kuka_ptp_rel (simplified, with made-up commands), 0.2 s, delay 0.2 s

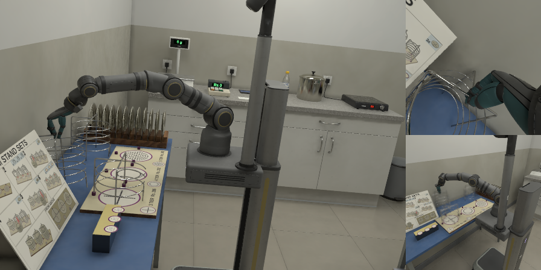R joints -27 54 -4 43 -17 51 35, 655 245 1036, -1 0 -100, 100 -4 -1, 0, tips 12 33 105, 18 42 105, 4 44 105. Torso joints 583. Base. Camera 206 1657 1511, -5 -96 -29, -99 2 10

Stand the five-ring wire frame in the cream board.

PTP_REL {A1 0.38, A2 -2.67, A3 0.12, A4 2.23, A5 0.15, A6 0.26, A7 -0.68}
